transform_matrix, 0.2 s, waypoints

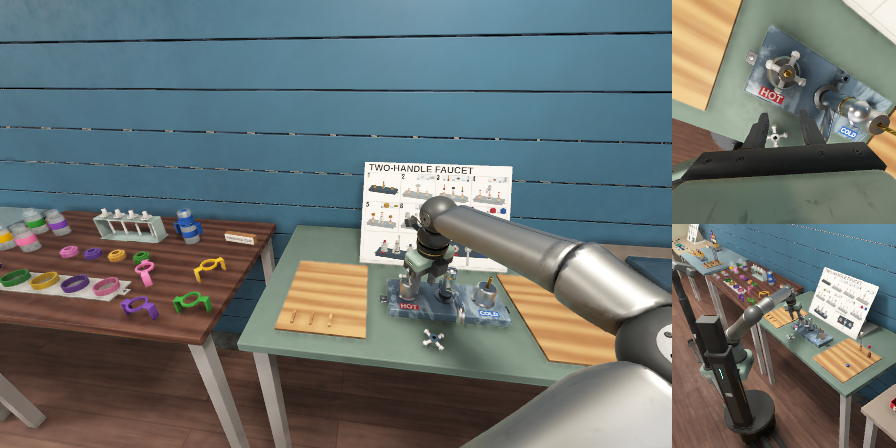R 274 -408 122, 8 -14 -99, -22 -97 11, 43. Base. Camera 3 94 595, 68 -54 -49, -62 -79 0
matrix: 0.971 -0.224 0.082 0.274 -0.212 -0.968 -0.135 -0.408 0.109 0.114 -0.987 0.122; gripper: 0.043
base: 0.000 0.000 0.000

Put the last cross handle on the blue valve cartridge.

matrix: 0.997 0.079 0.019 0.244 0.081 -0.993 -0.092 -0.394 0.012 0.093 -0.996 0.109
